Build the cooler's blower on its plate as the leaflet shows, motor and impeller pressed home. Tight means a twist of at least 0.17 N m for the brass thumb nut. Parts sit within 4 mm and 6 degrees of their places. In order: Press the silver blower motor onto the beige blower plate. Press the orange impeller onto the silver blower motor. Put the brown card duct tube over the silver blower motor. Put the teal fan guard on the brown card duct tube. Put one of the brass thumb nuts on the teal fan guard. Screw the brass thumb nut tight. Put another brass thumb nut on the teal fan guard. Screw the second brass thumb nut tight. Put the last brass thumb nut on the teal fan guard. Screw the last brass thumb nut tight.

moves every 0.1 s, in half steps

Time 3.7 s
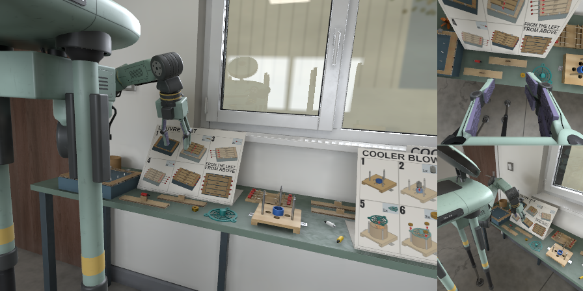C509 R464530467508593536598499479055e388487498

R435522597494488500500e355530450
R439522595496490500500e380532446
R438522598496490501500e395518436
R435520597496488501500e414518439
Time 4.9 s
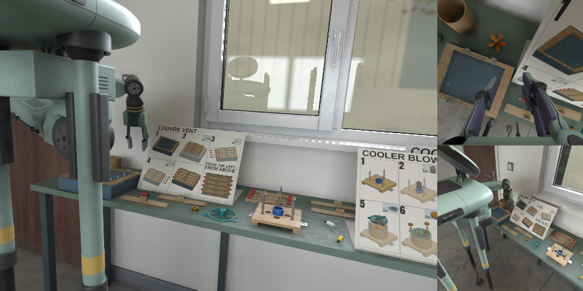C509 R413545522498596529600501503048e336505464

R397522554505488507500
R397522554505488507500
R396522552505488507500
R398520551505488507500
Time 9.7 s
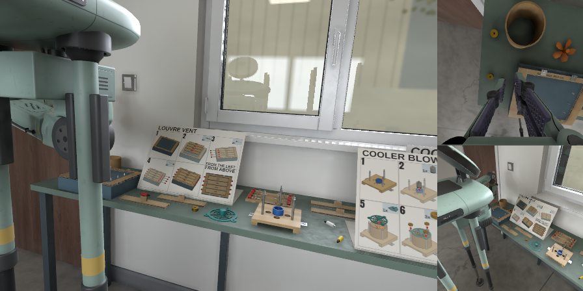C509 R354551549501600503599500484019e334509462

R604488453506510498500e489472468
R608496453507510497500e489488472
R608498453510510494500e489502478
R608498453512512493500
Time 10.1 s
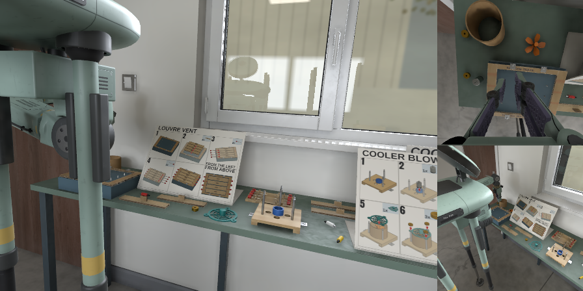C509 R374549540502600509597500477018e332505456

R608498451513514495500
R608498453511514496500
R607498456511512496500
R605498456511512496500
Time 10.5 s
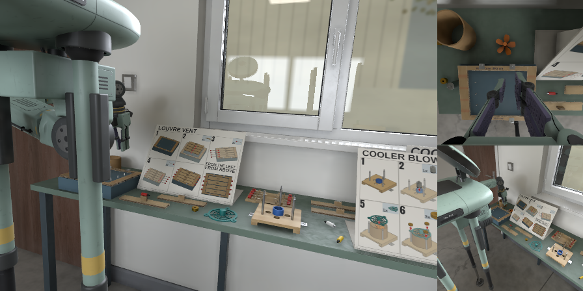C509 R400548529506598519594501467019e331505455

R608498453511512496500
R608496453511512496500
R606498454509512496500
R608498453508514499500e538488558
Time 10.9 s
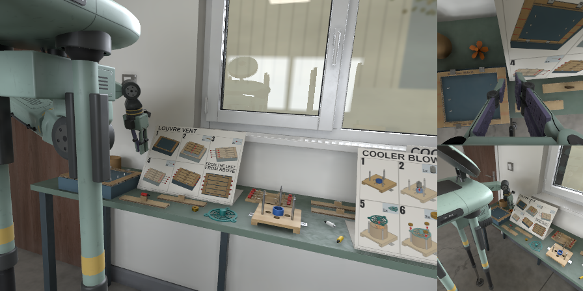C509 R420548520509596526591502460019e335501461

R608496453504512500500e548494573
R608496453504512500500
R606498454503512501500
R608496453501512502500
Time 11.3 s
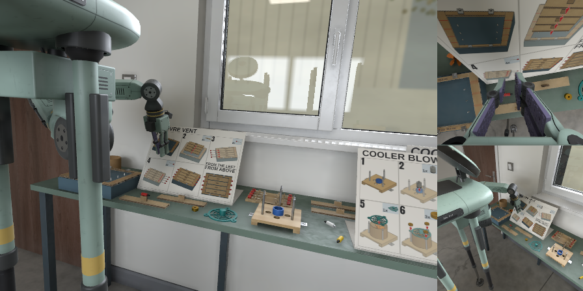C509 R447547508510595529587506451019e348496477

R608496453499514503500
R606496452497514503500e604482573
R606496452493512505500e614502577
R608498451493512505500e624516574
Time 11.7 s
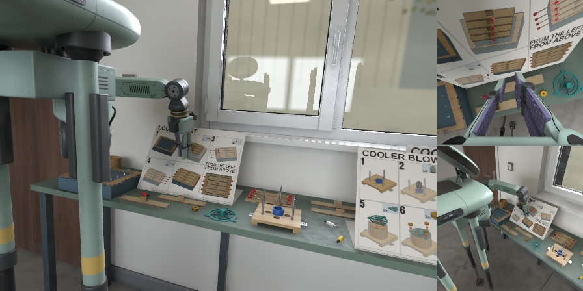C509 R470546497509596525581507442019e372491493

R606498452491512506500e625508556
R606496452491512506500e627492538
R606496452490512506500
R602496453489512504500
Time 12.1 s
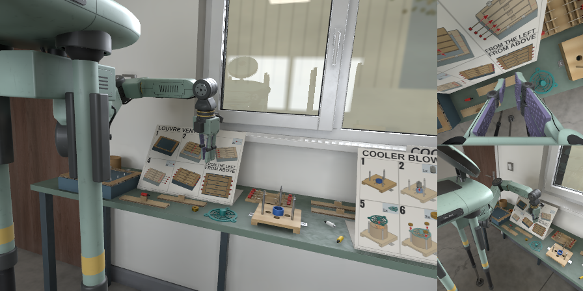C509 R493545487506598517576507435019e400490503

R604496453489512504500
R602498453489512504500
R606496452487514505500
R603496455489512504500
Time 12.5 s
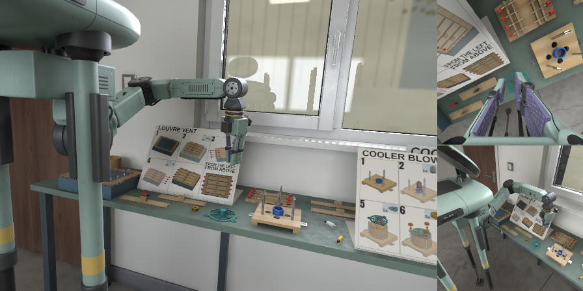C509 R516545476502600508569504428019e427490502

R602496453490512502500e610518478
R608498451492510501500
R608502453494508500500
R606510454496508500500
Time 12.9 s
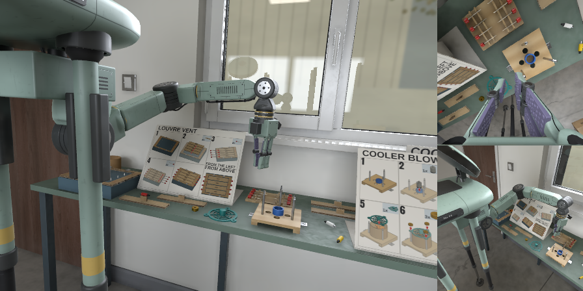C509 R539545466500600501564501423019e451493495

R595534458497508499500
R579560467
R549582483499502498500
R518588497499502498500
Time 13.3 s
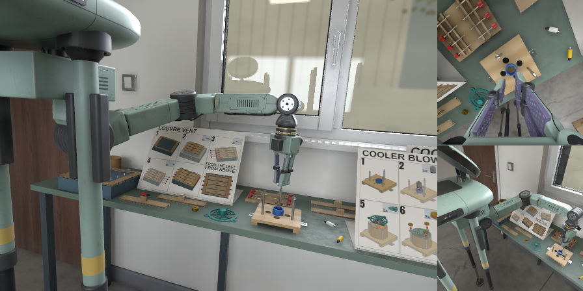C509 R553558459499600500561501421019e468500487

R501570504
R499548503
R499526503
R498518501
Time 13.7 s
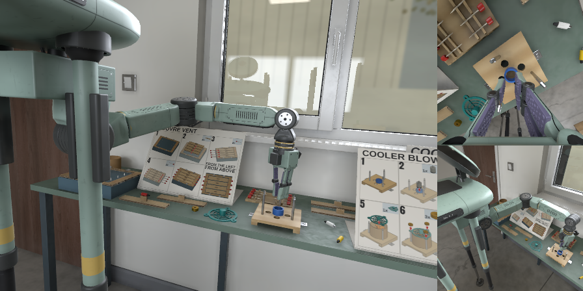C509 R553568460500600500561500420019e468506489

hold
R500502500
hold
hold
R500474500
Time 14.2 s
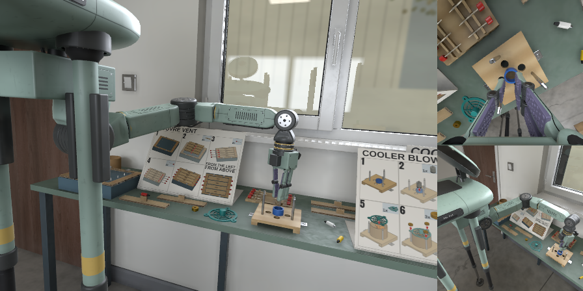C509 R553568460500600500561500420018e468506489

R494446502
R471428509502496499500
R442428521502492499529
R416448531502488499500
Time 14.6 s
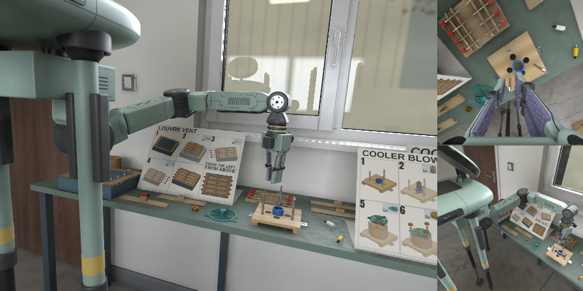C509 R547555462501600501563500422019e461498491

R396476537503482501500
R391494539504476500500
R392500538506474498500e394488537
R394504537507470495500
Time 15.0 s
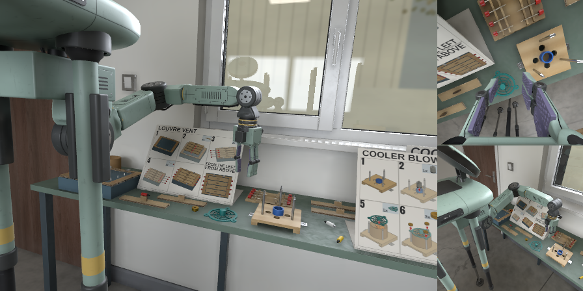C509 R522551471503600506576501435048e439493500

R393506540508464493500e387490523
R395504539508462493500e387514523
R398504536507464491500e388524516
R397504539507464491500e381512504
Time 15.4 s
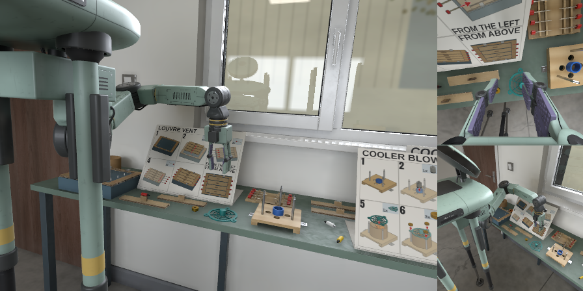C509 R499552479508599513591498458048e414495505

R394504537507464491500e377502493
R396504537506464489500e374502481
R399504538506464489500e375508472
R394504537505462490500e371514461
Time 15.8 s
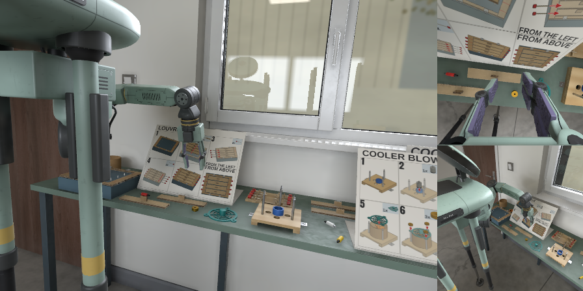C509 R476553487512597521598491484048e386496501

R396504537503464490500e378520452
R396504537503464492500e381524444
R394502537502464493500e384518430
R394502537502464493500e392510416
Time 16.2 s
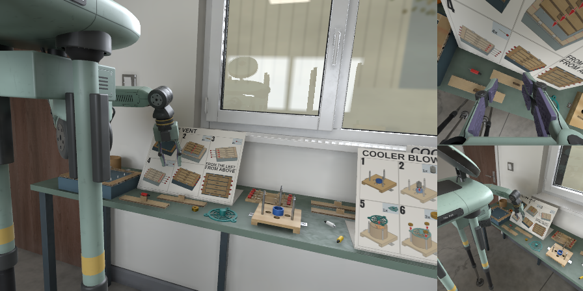C509 R454553495513596526598484511048e359501488

R392504538500462496500e400510410
R394504537500462496500e415518411
R394502537499464498500e425524413
R396502537500464500500
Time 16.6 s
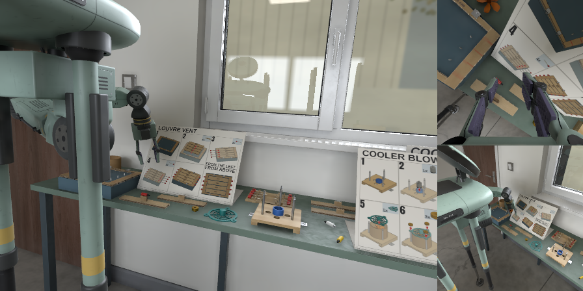C509 R430554503509595529591480537047e339505469

R396504537498464501500
R396504537498464501500
R396502537499462503500
R396502537500462504500
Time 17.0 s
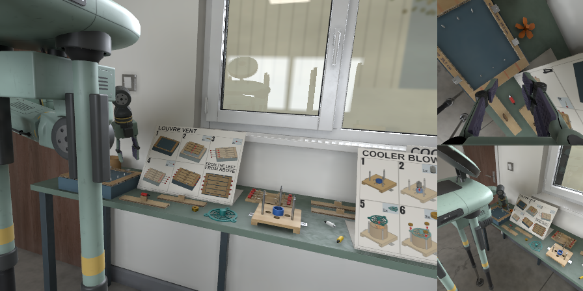C509 R408555511500596529577481561048e329508452

R400504535501464504500
R396502537501464504500
R397502534501464504500
R396502537503464503500
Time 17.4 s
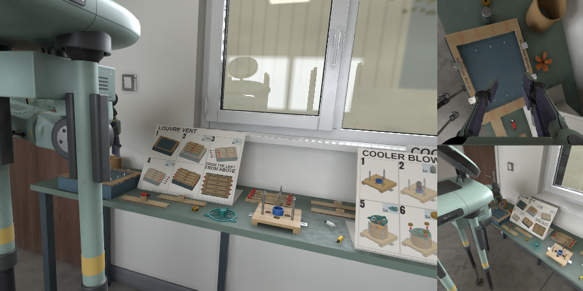C509 R385555519491595529558482580048e326509441

R396502537505466502500
R396502537505470502500e494510474
R391504539505474502500e492518475
R392510538504480500500e494518479
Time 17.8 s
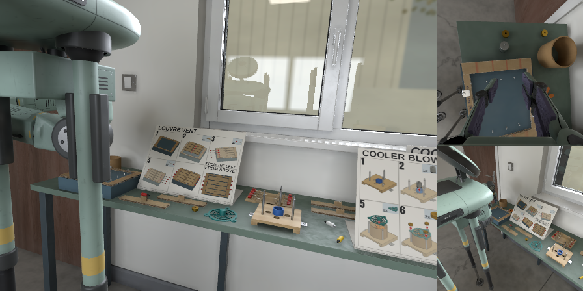C509 R361556527484594529539479590048e324511434

R391516541504484500500
R411532537504490500500
R429546532503494501500
R457546521
